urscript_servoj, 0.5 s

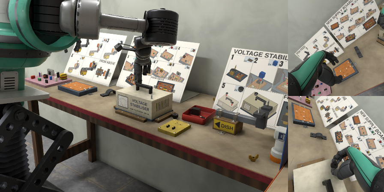R joints 91 45 -99 97 72 -40 17, 555 -87 830, 0 0 -100, 74 68 0, 18, tips 14 29 124, 25 62 126, 6 61 125, -9 40 61, -21 40 54. L joints 83 81 -73 135 59 -71 57, 448 244 952, -1 0 -100, -100 1 1, 43, tips 15 -18 124, 24 -76 126, 6 -76 125, -10 -40 66, -22 -39 60. Torso joints 227. Base. Camera -419 -915 1192, 73 60 -32, 64 -77 1
servoj([1.5798, 0.7847, -1.7319, 1.6962, 1.2586, -0.7005, 0.2941]) # right
rq_move(208) # right
set_thumb([0.014, 0.029, 0.124]) # right
set_index([0.025, 0.062, 0.126]) # right
set_middle([0.006, 0.061, 0.125]) # right
set_ring([-0.009, 0.040, 0.061]) # right
set_little([-0.021, 0.040, 0.054]) # right
servoj([1.4441, 1.4106, -1.2726, 2.3476, 1.0337, -1.2465, 0.9990]) # left
rq_move(140) # left
set_thumb([0.015, -0.018, 0.124]) # left
set_index([0.024, -0.076, 0.126]) # left
set_middle([0.006, -0.076, 0.125]) # left
set_ring([-0.010, -0.040, 0.066]) # left
set_little([-0.022, -0.039, 0.060]) # left
set_torso([0.227])
set_base([0.000, 0.000, 0.0000])

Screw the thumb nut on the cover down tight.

servoj([1.4866, 0.6083, -1.6359, 1.7629, 0.6929, -1.3548, 1.5522]) # right
rq_move(248) # right
set_thumb([0.017, 0.043, 0.120]) # right
set_index([0.023, 0.052, 0.123]) # right
set_middle([0.006, 0.055, 0.122]) # right
set_ring([-0.009, 0.041, 0.057]) # right
set_little([-0.021, 0.041, 0.052]) # right
servoj([1.4439, 1.4106, -1.2728, 2.3459, 1.0339, -1.2454, 0.9977]) # left
rq_move(141) # left
set_thumb([0.015, -0.019, 0.125]) # left
set_ring([-0.010, -0.039, 0.066]) # left
set_little([-0.021, -0.039, 0.059]) # left
